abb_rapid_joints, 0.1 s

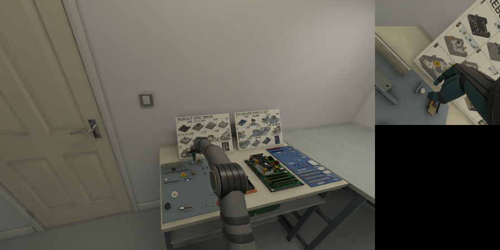R joints 6 40 3 72 3 31 -8, 659 -17 53, 0 0 -100, 100 3 0, 11, tips 13 23 105, 13 56 105, 5 36 62. Torso joints 427. Base. Camera 30 142 629, 87 -16 -46, -18 -98 0
MoveAbsJ [5.7,40.4,2.9,71.6,3.2,31.5,-8.2], vmax, fine, tool0;
g_MoveTo 11.0;
Set_thumb [12.8,22.8,104.8];
Set_index [12.7,56.3,105.1];
Set_middle [4.9,36.4,62.0];
Set_torso [427.1];
Set_base [0.0,0.0,0.0];

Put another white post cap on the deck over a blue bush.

MoveAbsJ [5.2,40.9,2.7,72.8,3.1,29.7,-7.8], vmax, fine, tool0;
g_MoveTo 10.4;
Set_thumb [12.8,22.9,104.8];
Set_index [12.7,55.8,105.1];
Set_middle [4.8,36.1,61.5];
Set_base [0.0,-0.2,0.0];
